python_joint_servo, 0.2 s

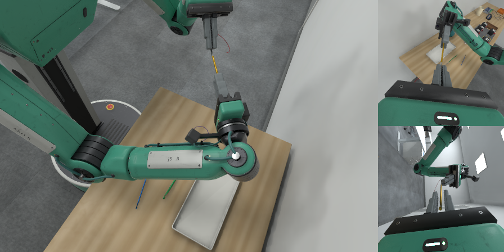R joints 46 2 -18 71 -66 104 -160, 584 20 311, -58 82 2, -6 -7 100, 16. L joints 35 21 -13 132 -121 98 0, 522 112 328, 46 -64 -62, -82 -58 0, 3. Torso joints 677. Camera 655 -363 754, -16 47 -87, 90 44 7
right.servo_j([0.802, 0.030, -0.322, 1.243, -1.151, 1.823, -2.785])
right.gripper.move(0.016)
left.servo_j([0.608, 0.373, -0.234, 2.297, -2.112, 1.719, 0.001])
left.gripper.move(0.003)
torso.move(0.677)

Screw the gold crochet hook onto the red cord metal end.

right.servo_j([0.804, 0.030, -0.323, 1.239, -1.151, 1.825, -2.789])
left.gripper.move(0.000)
